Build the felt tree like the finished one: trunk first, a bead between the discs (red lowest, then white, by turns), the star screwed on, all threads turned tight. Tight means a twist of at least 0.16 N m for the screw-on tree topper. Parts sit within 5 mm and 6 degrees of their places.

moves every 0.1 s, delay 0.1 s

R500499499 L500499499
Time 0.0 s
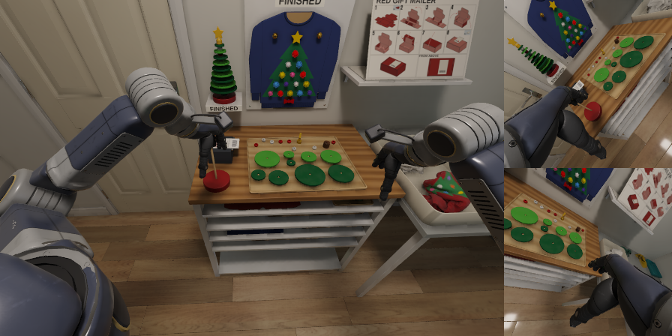C543 R582591340500600500531500595096t515488623i521606624m504606625r487607622l472604602e613583263 L475585352500600500469500405096t515512623i521394624m504394625r487393622l472396602e401573308 E518542

Rm500498500
Ri498500500m500481499r500489501l500498501
Ri496500500m500456485r500458494l502476507
Ri495500500m502445462r502437467l506446496
Rm502459456r503449447l507439468
Ri498500500m502482469r502476456l505461455
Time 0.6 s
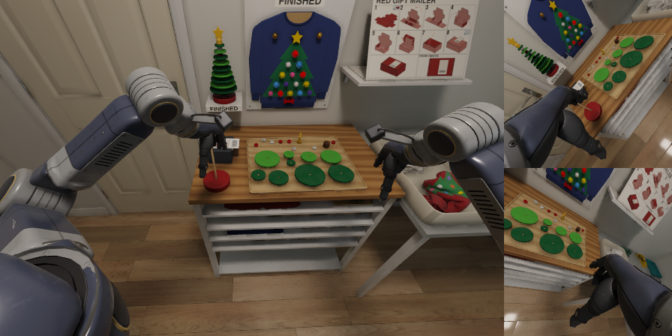C543 R582591340500600500531500595076t515488623i517605624m505553600r488550603l476563606e613583263 L475585352500600500469500405096t515512623i521394624m504394625r487393622l472396602e401573308 E518542

Rr501496479l501489465
Rm500499494l500501484
Rm500500495r500500498l500501494
Rr500501496l501500497
L503499498501501499500
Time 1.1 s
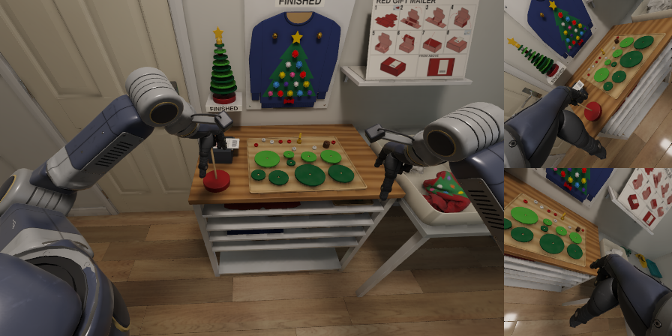C543 R582591340500600500531500595072t515488623i516605624m506544575r490539569l478539561e613583263 L475585352500600500469500405096t515512623i521394624m504394625r487393622l472396602e401573308 E518542

Rr500500498 L508497497501502497500
Rr500500499 L513495496501503496500e510510507
L518493495502505494500e513515508
L523491494503506492500e516517509
L526489493503507490500e520520510
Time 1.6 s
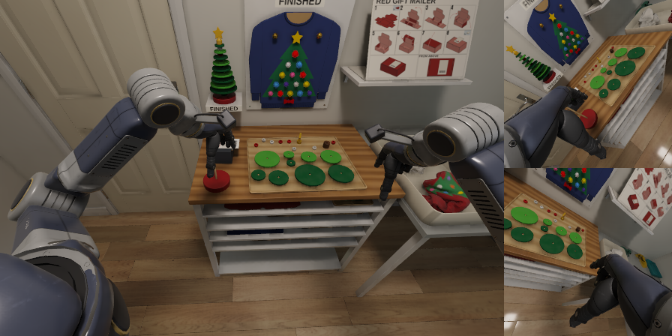C543 R582592340500600500531500595072t515488623i516605624m506544574r490540566l479539560e613583263 L482582350508600502463505407096t515512623i521394624m504394625r487393622l472396602e405577310 E518542

L528488491502508489500e522523510
L529487489502508487500e525526508
L530486487503508485500e529529506
L530485486502508484500e533531504
L529485485501507483500e537533502
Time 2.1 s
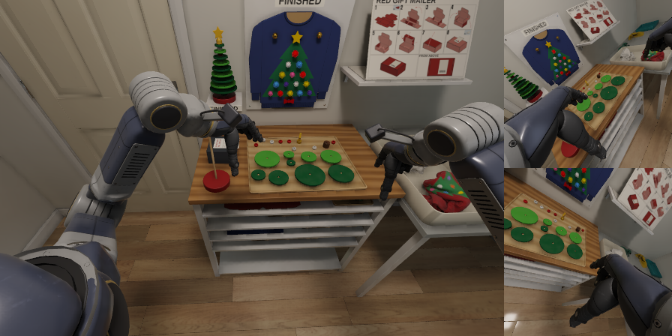C543 R582591340500600500531500595072t515488623i516605624m506544574r490540566l479539560e613583263 L499575345532595504453520414096t515512623i521394624m504394625r487393622l472396602e417590314 E518542

L527486484500507482500e539535497
L523488485499506482500e541536492
L520491485497505482500e542535487
L517496486495504482500e542536481
L513501487494502483500e541535474
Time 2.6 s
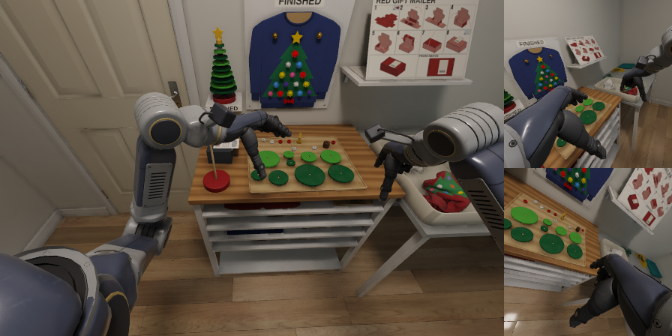C543 R582591340500600500531500595072t515488623i516605624m506544574r490540566l479539560e613583263 L514568337563578496453534419096t515512623i521394624m504394625r487393622l472396602e439608312 E518542

L510507488492501485500e538533467
L507514489490500486500e534531462
L504521489489499488500e528529457
L502527489488498491500e522525453
L499533488487498494500e515521450
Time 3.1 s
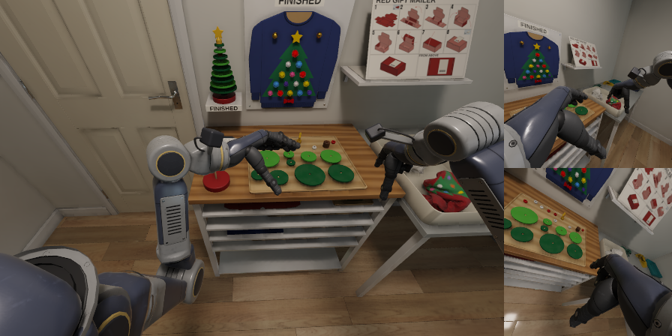C543 R582591340500600500531500595072t515488623i516605624m506544574r490540566l479539560e613583263 L519575331581557484461530413096t515512623i521394624m504394625r487393622l472396602e459626293 E518542

L495538486487498496500e507518448
L492542485487498498500e499514448
L488544484488497501500e492510450
L483546483489497504500e485506453
L479546483490497506500e479503456
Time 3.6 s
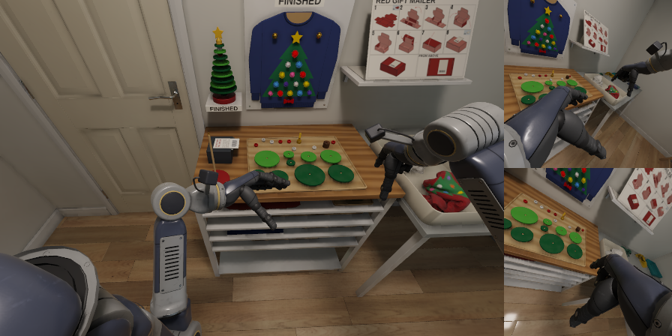C543 R582591340500600500531500595072t515488623i516605624m506544574r490540566l479539560e613583263 L515597323584549476467510406096t515512623i521394624m504394625r487393622l472396602e461635264 E518542

L475544483492497509500e474499461
L470541483494498511500e470496467
L466537485496498513500e467493472
L464531488498498514500e464491478
L463525491500499515500e463489484
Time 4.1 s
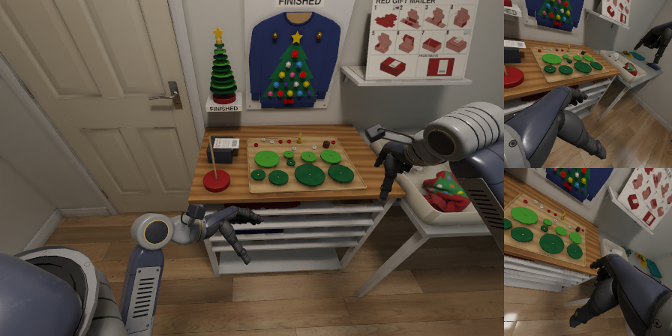C542 R582591341500600500531500595072t515488623i516605624m506544574r490540566l479539560e613583263 L499621315574561473472492404096t515512623i521394624m504394625r487393622l472396602e445634242 E518542

L462520494502500515500e463488489
L462514496503501515500e463486494
L464508499504501515500e465485498
L467503502506501515500e467485502
L470499505507502514500e469485505
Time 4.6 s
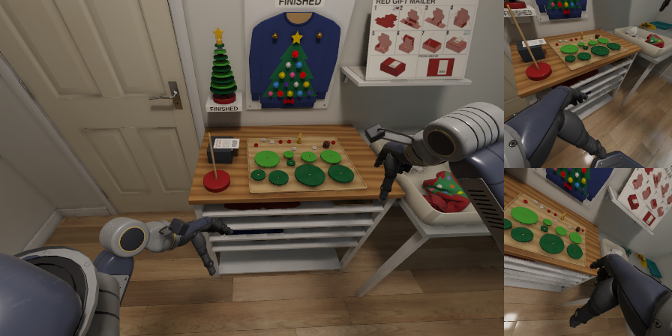C542 R582591341500600500531500595072t515488623i516605624m506544574r490540566l479539560e613583263 L478630313554581477475489404096t515512623i521394624m504394625r487393622l472396602e424627236 E518542

L473496506507503512500e472485507
L477493507506503511500e474486508
L481492507506502510500e478487509
L484491507506502509500e482488508
L488491506506503507500e486490508
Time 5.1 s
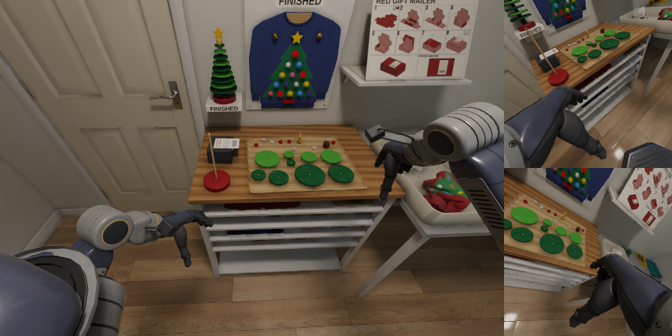C543 R582591341500600500531500595072t515488623i516605624m506544574r490540566l479539560e613583263 L464627318533593486472496404096t515512623i521394624m504394625r487393622l472396602e409619240 E518542

L491492505505502505500e489492507
L493494504504501504500e491494506
L496495502502501503500e494496505
L498497500501501501500e498498503
hold
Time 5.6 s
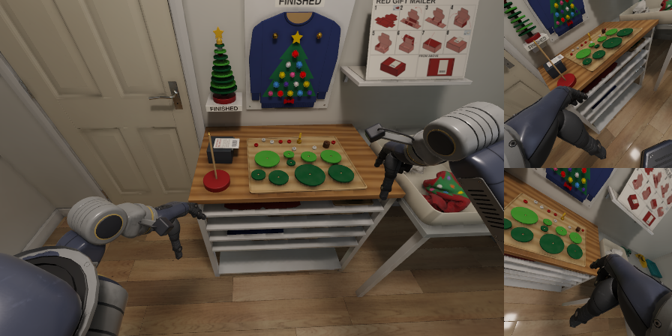C543 R582591341500600500531500595072t515488623i516605624m506544574r490540566l479539560e613583263 L459624321525597492468500405096t515512623i521394624m504394625r487393622l472396602e403614243 E518542

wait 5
L500499498
hold
hold
L500500499
hold
R500500498501500501500
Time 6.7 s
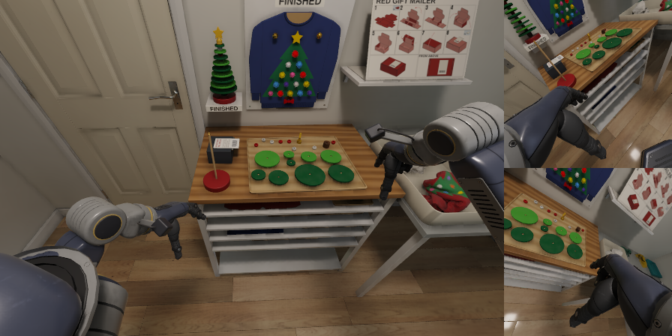C542 R582591341500600500531500595072t515488623i516605624m506544574r490540566l479539560e613583263 L459624320525596492469500405096t515512623i521394624m504394625r487393622l472396602e403614243 E518542

R501499498503499503500e497512497
R503499497504499505500e494519496
R504499496505500507500e493523494
R507499495506501508500e491527492
R512500494507502508500e488532490
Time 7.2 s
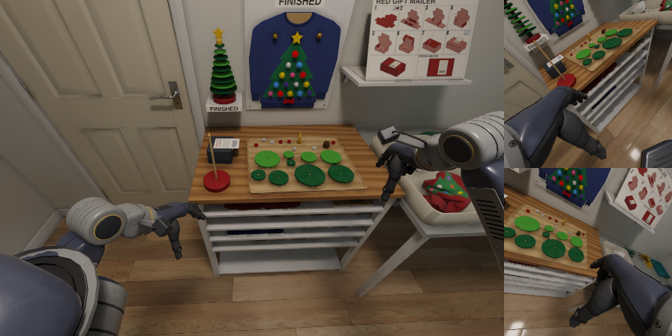C542 R583591340491599507531496595072t515488623i516605624m506544574r490540566l479539560e612591261 L459624320525596492469500405096t515512623i521394624m504394625r487393622l472396602e403615242 E518542

R517501491508503509500e484535488
R523504487509505509500e481537485
R529508484509507509500e477538483
R534512479508509509500e473537482
R537517473507512508500e471535480
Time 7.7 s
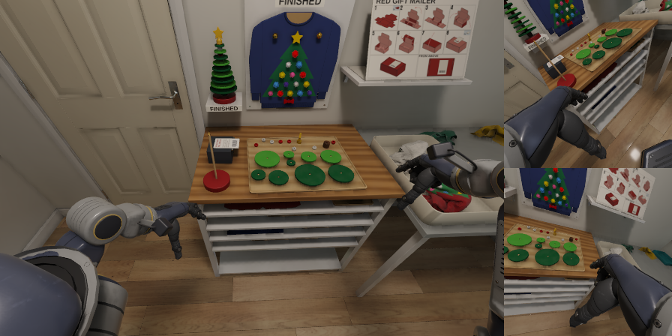C542 R595594334476594524541488590072t515488623i516605624m506544574r490540566l479539560e602610254 L459624320525596492469500405096t515512623i521394624m504394625r487393622l472396602e403615243 E518542

R539523468505514507500e469532478
R540528462503515506500e466529478
R538532456501516505500e464526479
R535536452499517504500e465522479
R530537449497517503500e466518480
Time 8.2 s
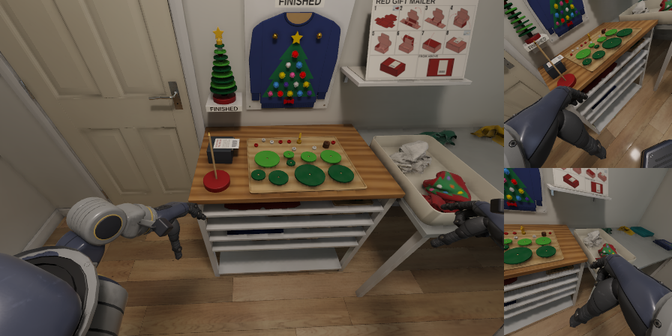C542 R616609315473589538566488574072t515488623i516605624m506544574r490540566l479539560e584627242 L459624320525596492469500405096t515512623i521394624m504394625r487393622l472396602e403615243 E518542

R524535448496516503500e468514482
R518532450495514502500e471510484
R513529454494512501500e475507486
R509524460494510501500e480505488
R505518468495507501500e485503491
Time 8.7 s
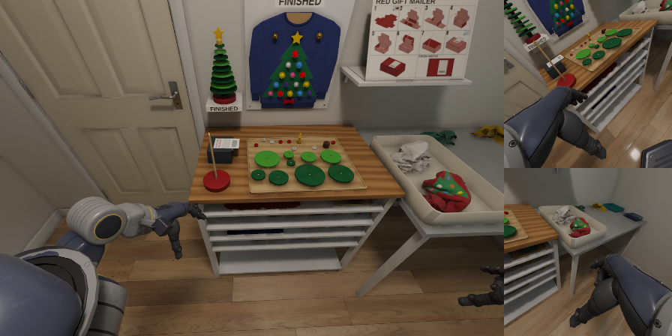C542 R628627288480591537584497554072t515488623i515605624m506544574r490540566l479539560e567635232 L459624321525596492469500405096t515512623i521394624m504394625r487393622l472396602e403615243 E518542

R503513477496505501500e489502495
R501507487498503501500
hold
hold
hold
hold
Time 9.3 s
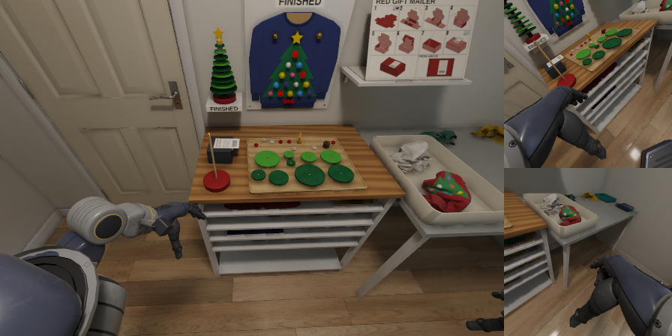C542 R629632280481592534588500548072t515488623i515605624m506544574r490540566l479539560e561636229 L459624321525596492469500405096t515512623i521394624m504394625r487393622l472396602e403615243 E518542

hold
R500499498
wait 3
R499497499e499497500 L500497499e500497500
R499490499e499490500 L500490499e500490500
R500483499e500483499 L500482499e500482500
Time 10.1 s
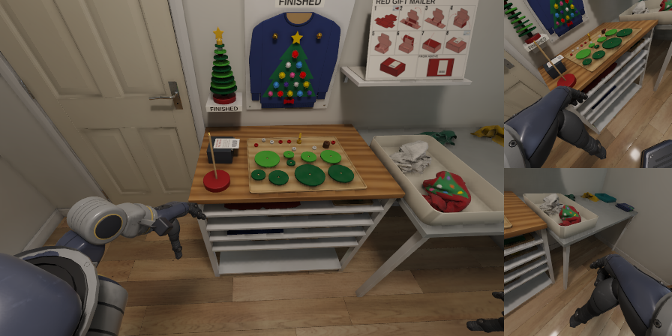C542 R629632279481592534588500548072t515488623i515605624m506544574r490540566l479539560e562636229 L459624321525596492469500405096t515512623i521394624m504394625r487393622l472396602e403615243 E518542

R500479499e500479499 L500479499e500479499
R500482499e499481500 L500482498e500481499
R500489499e499488500 L499489499e501488499
hold
L500499499
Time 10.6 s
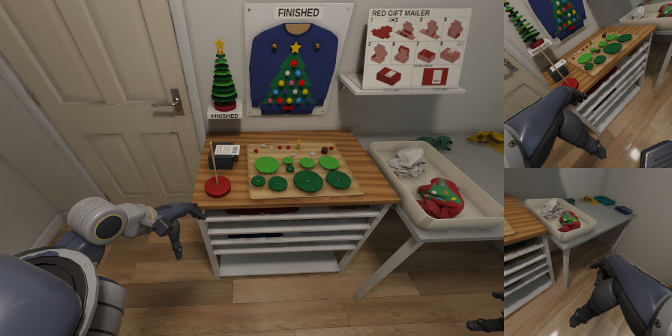C542 R629632279481592534588500548072t515488623i515605624m506544574r490540566l479539560e561636229 L459624321525596492469500405096t515512623i521394624m504394625r487393622l472396602e403614243 E518542

hold
hold
hold
B501499502
B505496509
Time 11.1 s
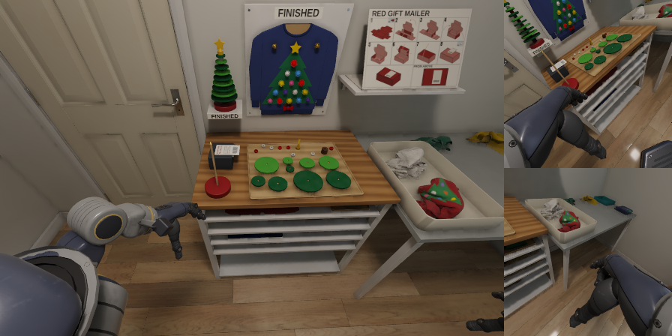C542 R629632279481592534588500548072t515488623i515605624m506544574r490540566l479539560e561636229 L459624321525596492469500405096t515512623i521394624m504394625r487393622l472396602e403614243 E518542

R500499499 B511491519
B517485529
B523480539
L503500501500500501500 B529477549
B534474557
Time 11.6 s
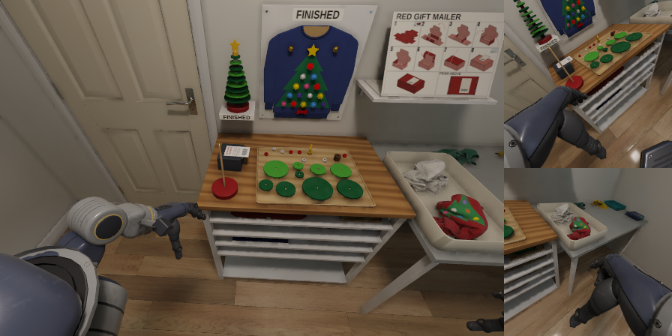C542 R629631279481592535588500548072t515488623i515605624m506544574r490540566l479539560e560636227 L460624321525596492469500405096t515512623i521394624m504394625r487393622l472396602e402615244 E518542

B538471563
B541468568
B544466573
B546465576
B547465578
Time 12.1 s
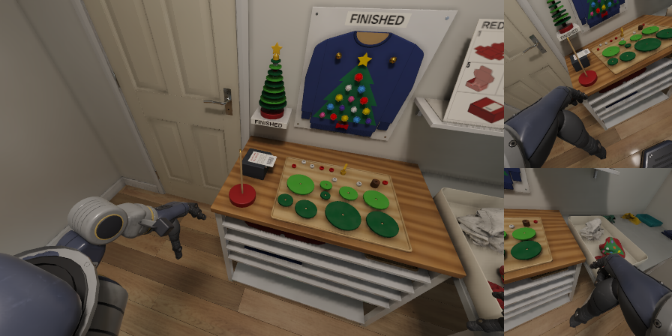C542 R629632280481592534588500548072t515488623i515605624m506544574r490540566l479539560e559636226 L459624321524597492469500405096t515512623i521394624m504394625r487393622l472396602e401614245 E518542

B547465578
L499500500 B546465576
B544466573
B541469569
B538471563
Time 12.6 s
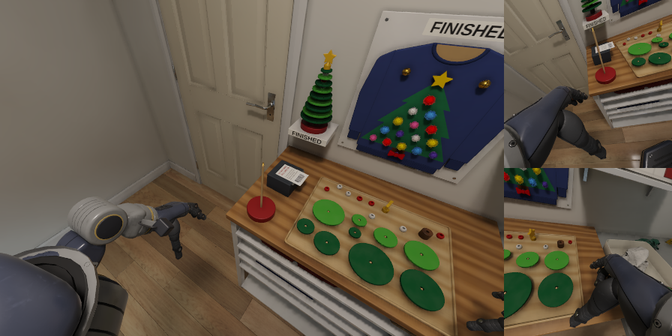C542 R629632279481592534588500548072t515488623i515605624m506544574r490540566l479539560e559636226 L459624321524597492469500405096t515512623i521394624m504394625r487393622l472396602e401614244 E518542

B534474556
B529477549
B523481540
B517485530
B511490520
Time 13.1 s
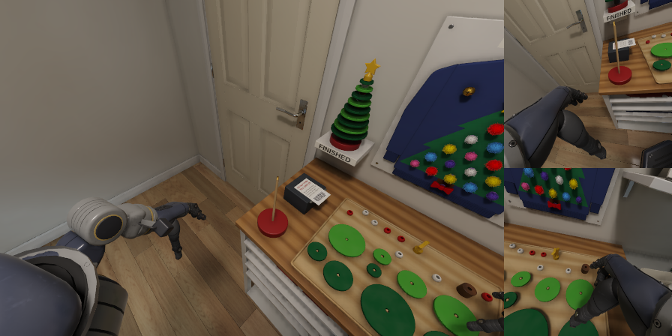C543 R628632279481592534588500548072t515488623i515605624m506544574r490540566l479539560e560636227 L459624320524597492469500405096t515512623i521394624m504394625r487393622l472396602e401614243 E518542

B505496510
hold
hold
hold
hold
